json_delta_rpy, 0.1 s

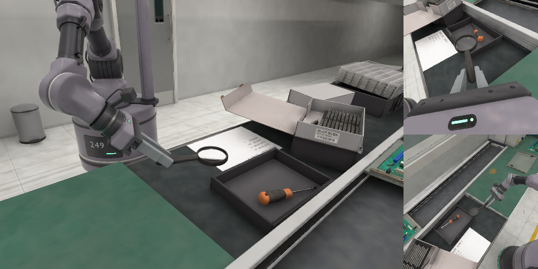R 476 313 121, -28 67 -68, 94 35 -5, 24. Camera 1045 440 436, -92 -6 -40, -7 100 1

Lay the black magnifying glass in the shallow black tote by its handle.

{"arm": {"position": {"x": -5.0, "y": 22.9, "z": 0.4}, "rotation": {"roll": -0.1, "pitch": 0.3, "yaw": 1.2}, "grip": 0.00}}
